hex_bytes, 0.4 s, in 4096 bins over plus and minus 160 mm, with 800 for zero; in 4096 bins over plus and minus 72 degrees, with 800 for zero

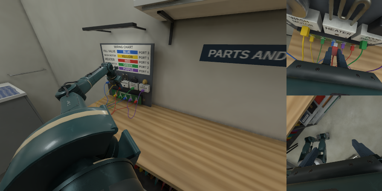R 405 198 -276, 0 100 0, 54 0 -84, 110. L -192 322 733, 22 87 44, 89 0 -46, 17. Base. Head 57 29. Camera 501, 0 48 88, 100 0 0

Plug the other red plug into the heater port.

80080080080080080000081080380F800800800FFF800800800800800
